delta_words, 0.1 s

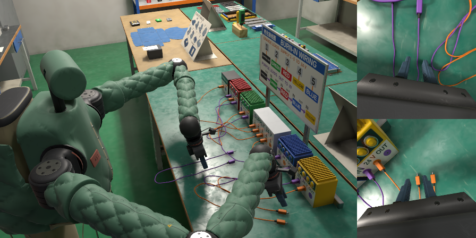R 321 952 940, 41 91 -10, -23 0 -97, 31. L 44 982 1213, 25 97 4, 17 0 -99, 31. Camera 1024, -4 52 85, 100 7 0

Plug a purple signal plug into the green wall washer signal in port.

R right 0 L right 19 up 13 away 12 cw 10 tipright 2
